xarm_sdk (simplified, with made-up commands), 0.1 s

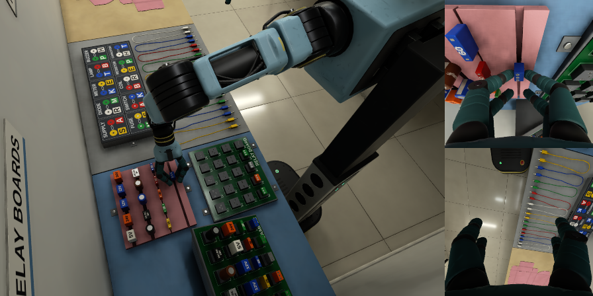R 460 84 1183, 0 0 -100, 0 100 0, 112, tips 19 -66 131, 19 66 131, -19 66 131, -19 -66 131. L 147 517 842, -49 11 -86, -21 -98 0, 14, tips 19 15 131, 19 -15 131, -19 -16 131, -19 16 131. Base. Camera -223 670 1684, 39 -36 -85, -55 -83 10
right.set_servo_cartesian([460.3, 83.7, 1182.9, -179.8, -0.1, 179.9])
right.set_gripper_position(850)
right.move_thumb(18.6, -65.8, 131.2)
right.move_index(18.6, 65.7, 131.2)
right.move_middle(-18.6, 65.7, 131.2)
right.move_ring(-18.6, -65.7, 131.2)
left.set_servo_cartesian([146.7, 517.3, 842.1, -179.8, 30.2, -11.9])
left.set_gripper_position(109)
left.move_thumb(18.7, 15.3, 130.7)
left.move_index(18.6, -15.2, 131.4)
left.move_middle(-18.6, -16.3, 130.8)
left.move_ring(-18.6, 15.6, 131.2)
base.move(0.0, 0.0, 0.0)

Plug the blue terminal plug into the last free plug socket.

right.set_servo_cartesian([460.4, 83.8, 1182.8, -179.9, -0.1, 179.9])
left.set_servo_cartesian([147.4, 516.9, 848.3, -179.8, 30.2, -11.9])
left.set_gripper_position(48)
left.move_thumb(18.7, 12.3, 129.7)
left.move_index(18.6, -8.2, 129.4)
left.move_middle(-18.6, -11.3, 129.8)
left.move_ring(-18.6, 9.5, 129.2)
base.move(0.0, -0.2, 0.0)
